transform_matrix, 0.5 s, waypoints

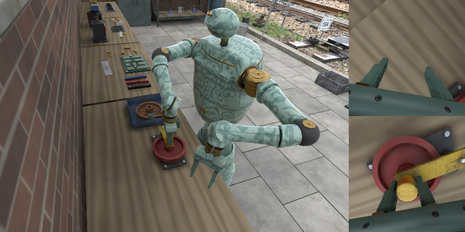R 462 127 105, 1 0 -100, -38 -93 0, 35. L 483 405 132, 41 16 -90, 36 -93 0, 72. Base. Camera 855 755 842, -43 -65 -63, -85 53 4
right matrix: 0.927 -0.376 0.006 0.462 -0.376 -0.927 -0.002 0.127 0.006 0.000 -1.000 0.105; gripper: 0.035
left matrix: 0.838 0.365 0.406 0.483 0.329 -0.931 0.159 0.405 0.436 0.001 -0.900 0.132; gripper: 0.072
base: 0.000 0.000 0.000

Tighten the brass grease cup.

right matrix: 0.077 -0.997 -0.001 0.459 -0.997 -0.077 -0.006 0.127 0.006 0.001 -1.000 0.103; gripper: 0.001
left matrix: 0.837 0.365 0.407 0.482 0.329 -0.931 0.159 0.405 0.437 0.001 -0.900 0.132
